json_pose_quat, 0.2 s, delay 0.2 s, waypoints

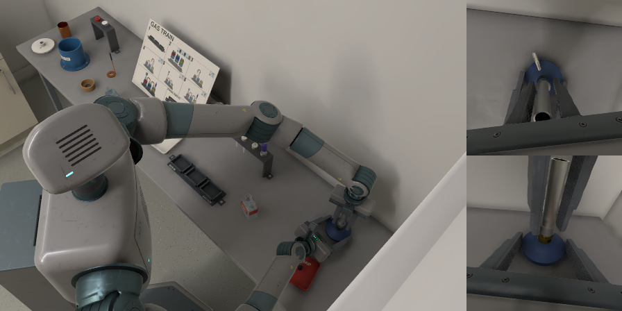R 731 136 866, 80 42 -43, 46 -89 0, 89. L 737 137 910, 0 0 -100, 77 -64 0, 37. Base. Camera 251 -471 2207, 10 58 -81, 99 -16 1
{"right": {"position": [0.731, 0.136, 0.866], "rotation": [0.127, -0.820, -0.201, -0.520], "gripper": 0.089}, "left": {"position": [0.737, 0.137, 0.910], "rotation": [0.001, -0.907, -0.422, 0.000], "gripper": 0.037}, "base": [0.000, 0.000, 0.000]}

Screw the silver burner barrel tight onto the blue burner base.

{"right": {"position": [0.732, 0.137, 0.867], "rotation": [0.128, -0.818, -0.203, -0.522], "gripper": 0.079}, "left": {"position": [0.736, 0.137, 0.909], "rotation": [0.002, -0.548, -0.836, 0.000]}, "base": [0.000, 0.000, -0.001]}
